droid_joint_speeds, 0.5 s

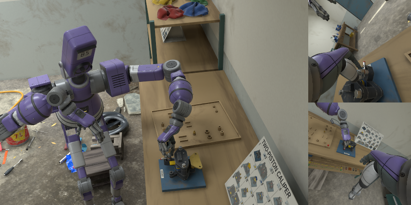R joints 130 42 -65 111 -88 81 -156, 481 -55 1089, 0 1 -100, 67 74 1, 96, tips 15 -12 123, 21 106 124, 4 106 125, -13 107 122. L joints -44 115 68 91 131 -48 -89, 572 267 912, 40 -3 -91, -2 100 -4, 4, tips 16 -33 124, 16 -60 125, 7 -45 63, -10 -42 56. Torso joints 345. Base. Camera 1690 -211 2014, -78 30 -55, 40 91 -7

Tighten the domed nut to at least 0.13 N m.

[0.00, 0.00, 0.00, 0.00, 0.00, 0.00, 0.00, 0.00, 0.000, 0.000, 0.000, 0.000, 0.000, 0.000, 0.000, 0.000, 0.000, 0.000, 0.000, 0.000, -0.05, 0.05, 0.05, -0.14, 0.13, -0.19, -0.26, 1.00, 0.000, 0.000, 0.000, 0.000, 0.000, 0.000, 0.000, 0.000, 0.000, 0.000, 0.000, 0.000, 0.000, 0.000, 0.000, 0.000]
